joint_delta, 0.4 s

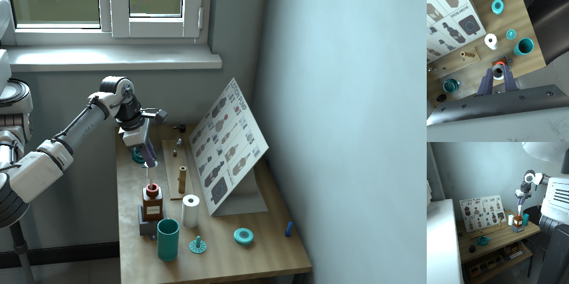R joints 82 96 -62 133 95 -94 -122, 620 -89 258, 37 -3 -93, -9 -100 -1, 22. Torso joints 603. Base. Camera 630 -1057 1034, 13 80 -59, 99 -10 8

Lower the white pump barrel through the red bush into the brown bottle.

R506478468521465512505496
